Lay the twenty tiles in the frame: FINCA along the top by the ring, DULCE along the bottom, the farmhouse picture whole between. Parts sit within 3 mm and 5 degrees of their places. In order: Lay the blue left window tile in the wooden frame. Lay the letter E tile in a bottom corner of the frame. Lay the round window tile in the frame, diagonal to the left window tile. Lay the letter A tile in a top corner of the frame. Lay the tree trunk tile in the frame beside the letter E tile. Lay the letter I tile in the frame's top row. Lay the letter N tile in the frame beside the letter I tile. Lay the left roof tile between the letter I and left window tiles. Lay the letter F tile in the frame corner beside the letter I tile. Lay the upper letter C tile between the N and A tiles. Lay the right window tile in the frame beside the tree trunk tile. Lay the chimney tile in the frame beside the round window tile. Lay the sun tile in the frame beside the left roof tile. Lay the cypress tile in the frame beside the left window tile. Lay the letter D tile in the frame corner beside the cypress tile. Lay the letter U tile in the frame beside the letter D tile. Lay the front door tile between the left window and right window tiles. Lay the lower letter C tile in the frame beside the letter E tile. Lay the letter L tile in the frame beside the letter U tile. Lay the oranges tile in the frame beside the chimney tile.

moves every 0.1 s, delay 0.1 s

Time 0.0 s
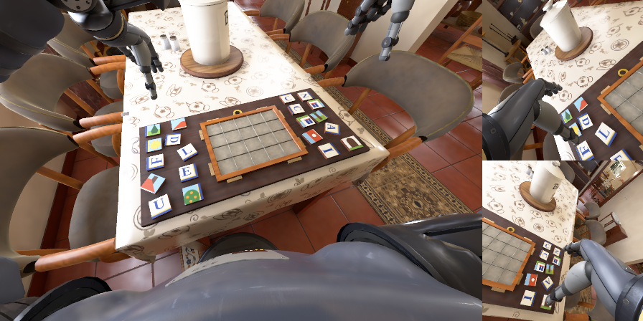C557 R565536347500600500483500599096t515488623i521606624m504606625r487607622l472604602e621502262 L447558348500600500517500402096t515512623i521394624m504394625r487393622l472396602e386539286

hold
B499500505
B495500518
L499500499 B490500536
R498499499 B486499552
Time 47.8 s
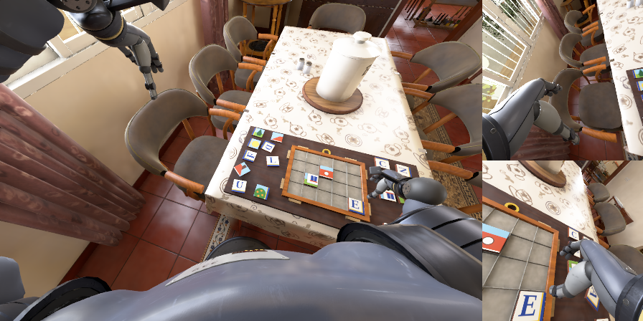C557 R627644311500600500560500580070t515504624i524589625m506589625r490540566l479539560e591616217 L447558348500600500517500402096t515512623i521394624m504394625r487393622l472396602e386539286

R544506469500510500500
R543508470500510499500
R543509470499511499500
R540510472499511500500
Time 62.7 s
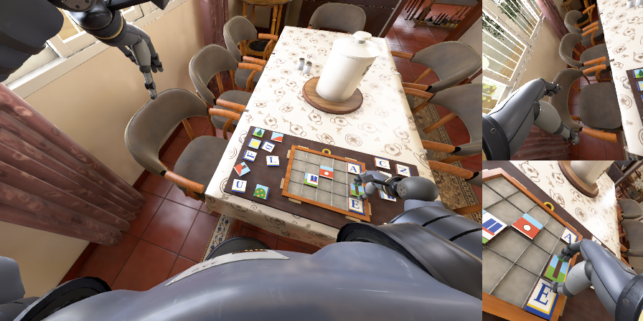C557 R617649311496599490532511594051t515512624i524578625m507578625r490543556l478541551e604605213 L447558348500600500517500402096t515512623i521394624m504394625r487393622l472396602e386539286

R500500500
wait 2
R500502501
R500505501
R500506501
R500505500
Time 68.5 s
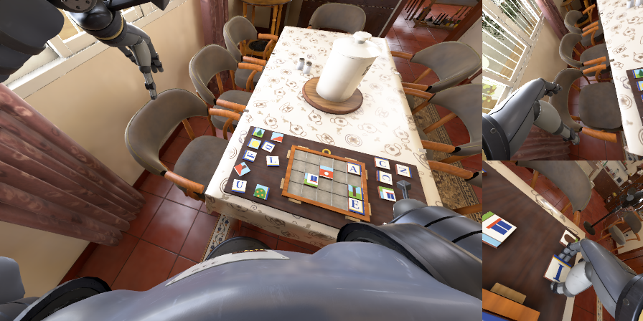C557 R638655273500600500594500467053t515512624i524579626m507580626r490540566l478539560e583614206 L447558348500600500517500402096t515512623i521394624m504394625r487393622l472396602e386539286

Rt501510499
R500500500t501510499i500495499m500495499r500500497
Rt500509499i500494499m500494499r500500497l501500497
hold
Rr500500497
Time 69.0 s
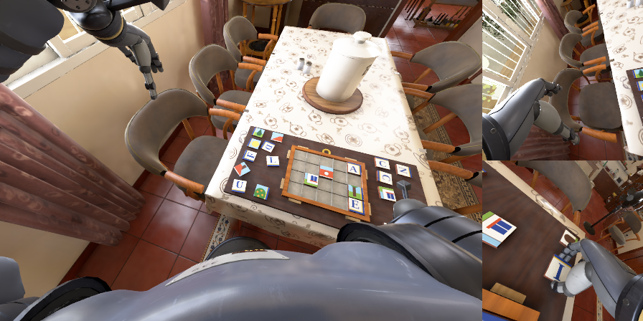C557 R638656273500600500594500467051t515514624i524580625m506580625r490540562l479539556e583614206 L447558348500600500517500402096t515512623i521394624m504394625r487393622l472396602e386539286

Rt500510499r500500497l500500498
R500499500
R500494500m500495499r500501497l500500498
R499489501500499500500
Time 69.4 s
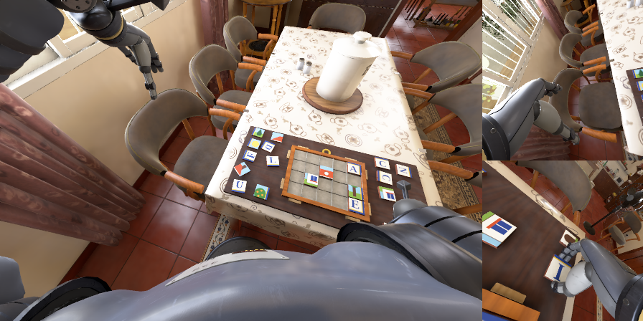C557 R638655273500600500594500467051t515514624i524579625m506579625r491540559l479539553e583614206 L447558348500600500517500402096t515512623i521394624m504394625r487393622l472396602e386539286

R496488506500495500500
R491490512500490500500r499501499l500501499e508495498
R486492521500486499500e510495500
R482492528500483499500e512497504
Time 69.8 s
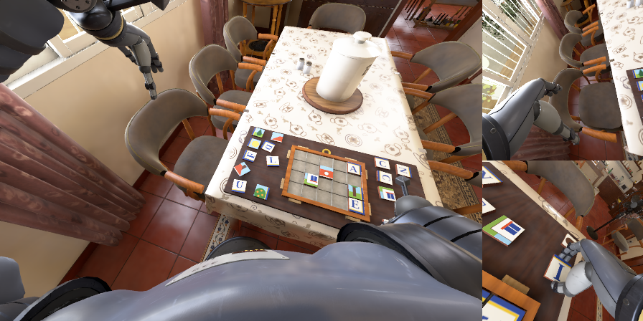C557 R635651276500600500597500477051t515514624i524579625m506579625r490541557l479540552e585613205 L447558348500600500517500402096t515512623i521394624m504394625r487393622l472396602e386539286

R478492533500481499500r500501499l500501499e513499509
R476492535500480500500e513500512
R476493535500481500500e514501515
R476494535500481499500e514501517
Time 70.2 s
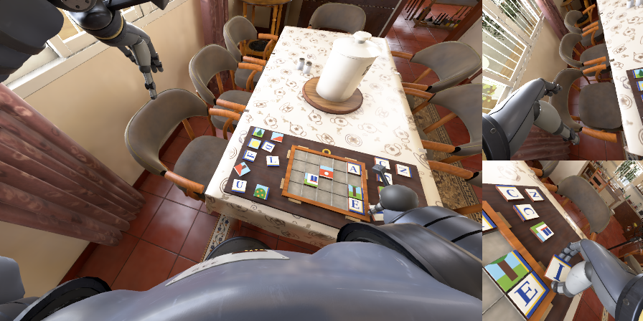C557 R626647290501600500600499505051t515514624i524579625m506579625r490542556l478541551e591612208 L447558348500600500517500402096t515512623i521394624m504394625r487393622l472396602e386539286

R476495536500481499500e514501518
R476495536501481500500e514501520
R476496536501481500500e514501521
R476497535501481500500e513501523
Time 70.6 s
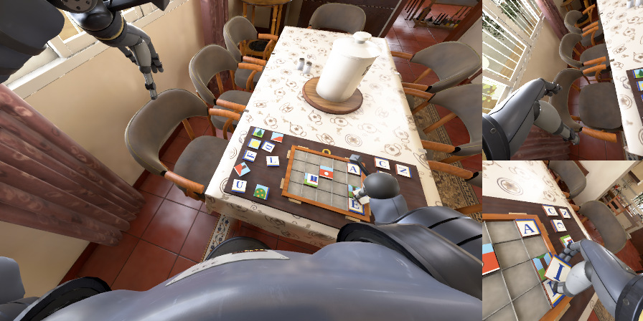C557 R616645306503600501595497532051t515514624i524579625m506579625r490542556l478541551e597612216 L447558348500600500517500402096t515512623i521394624m504394625r487393622l472396602e386539286

R476498535500481500500e512501524
R476500535500481499500e511501525
R476500536501480499500e511500525
R476501536501481500500e510500526
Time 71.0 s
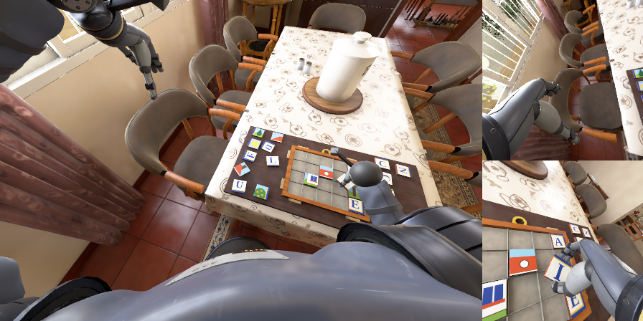C557 R606645321504600502582496557051t515514624i524579625m506579625r490542556l478541551e602613227 L447558348500600500517500402096t515512623i521394624m504394625r487393622l472396602e386539286

R476502535501481500500
R476503535501481500500
R476503535501481500500
R477503535501481500500
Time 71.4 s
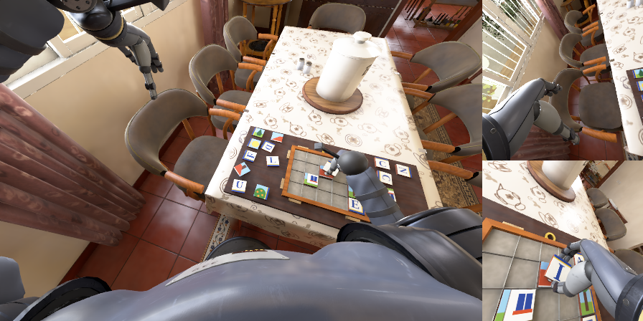C557 R595646337504600503562495578051t515514624i524579625m506579625r490542556l478541551e606613239 L447558348500600500517500402096t515512623i521394624m504394625r487393622l472396602e386539286

R478504533501481500500
R481505529501481500500
R486504521501485501500
R491503513501490501500e505495508
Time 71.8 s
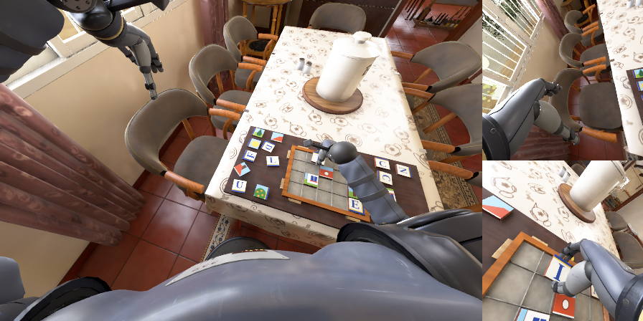C557 R587648350503600505538494592051t515514624i524579625m506579625r490542556l478541551e608613250 L447558348500600500517500402096t515512623i521394624m504394625r487393622l472396602e386539286

R495503506501495501500e504497503
R499503501501498500500
R500502499
hold
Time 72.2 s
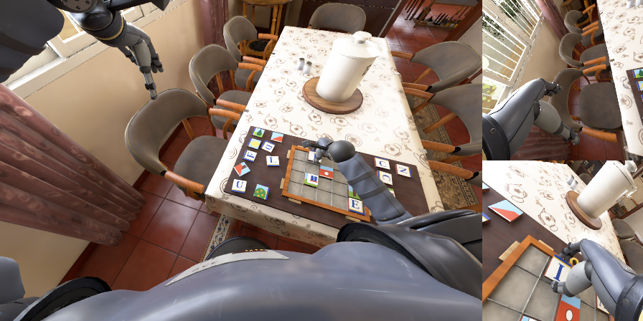C557 R585650352502600506532494595051t515514624i524579625m506579625r490542556l478541551e609611252 L447558348500600500517500402096t515512623i521394624m504394625r487393622l472396602e385539286

R500500500
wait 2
R500502500
R500505501
R500506501
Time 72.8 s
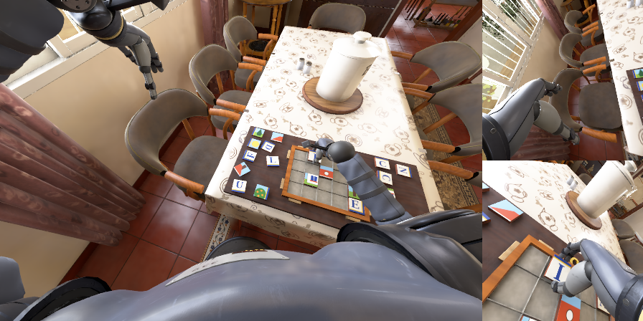C557 R585650352502600506532494594051t515514624i524579625m506579625r490542556l478541551e609611252 L447558348500600500517500402096t515512623i521394624m504394625r487393622l472396602e386539286

R500505500
hold
hold
hold
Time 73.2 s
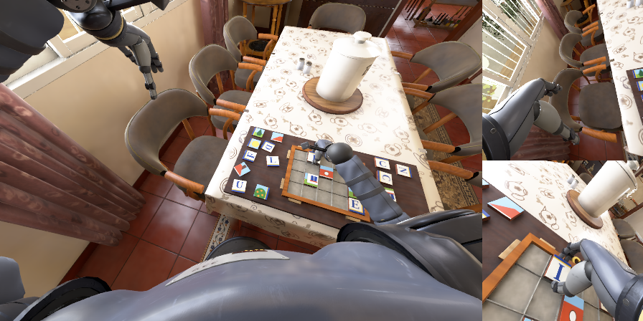C557 R585652353502600506532494594051t515514624i524579625m506579625r490542556l478541551e608612252 L447558348500600500517500402096t515512623i521394624m504394625r487393622l472396602e386539286

R500500500t500505500i500498500m500498500
R500501500t500501500i500499500m500499500
Rt500498500i500502500m500502500
Rt500497500i500503500m500503500
R499499500t500497500i500504500m500505500
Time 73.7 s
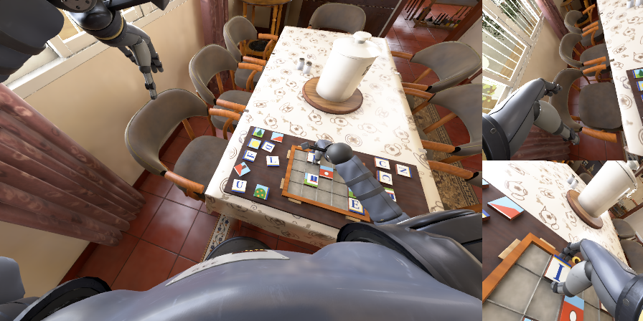C557 R585652353502600506532493594053t515512624i524580625m506580625r490542556l478541551e608612252 L447558348500600500517500402096t515512623i521394624m504394625r487393622l472396602e386539286

R499496500t500493500i500508500m500508500r500499502l500499501
R500492500m500507500r500499506l500498505
R502488500r500500505l500499504
R509488499500501500500r500499503
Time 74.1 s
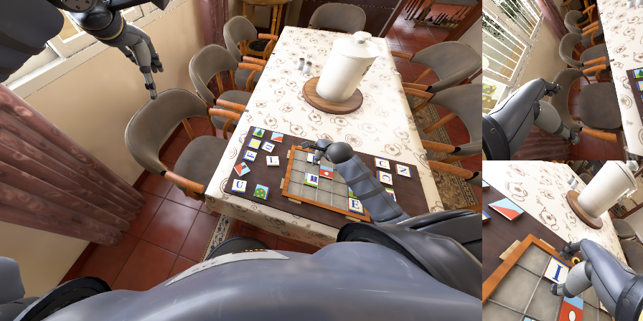C557 R585651353502600506532494594066t515506624i524587625m506588625r490541558l478540552e608612252 L447558348500600500517500402096t515512623i521394624m504394625r487393622l472396602e386539286

R519489497r500500502l501500502
R532492494499500500500r500500502
R543493493499500500500r500500502
R550494492499501501500r500500502l500500502
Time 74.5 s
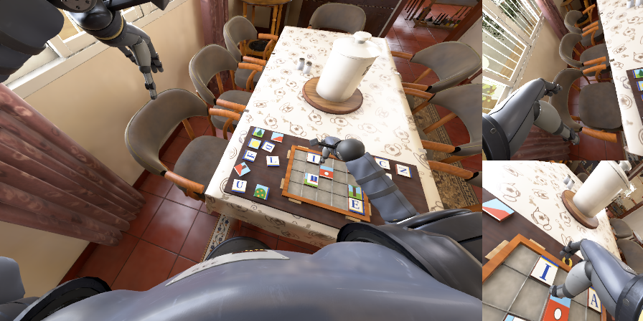C557 R593646351502600506533494594070t515504624i524589625m506589625r490541562l479540556e613608250 L447558348500600500517500402096t515512623i521394624m504394625r487393622l472396602e386539286

R553494491r500500502
R554495491499500500500r500500502l500500502
R555497491r500500502
R555499491499501500500l500500501
